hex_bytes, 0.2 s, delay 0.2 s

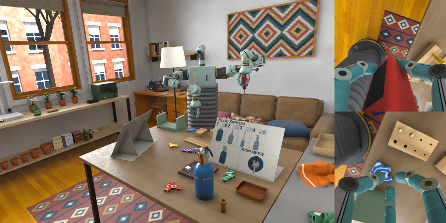R 221 554 1852, 0 100 0, -70 0 -72, 20, tips 0 -18 147, 15 9 147, -16 9 147. L 629 287 1799, 1 100 0, 10 0 -99, 38, tips 0 24 144, 18 -21 144, -30 -3 144. Base. Camera 705, -2 26 97, 100 7 0

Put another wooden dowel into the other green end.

8FB7DB89B7FB7F97AADB7800800800800800800800800800805801801800800800D66800800800800800800800800800800800800
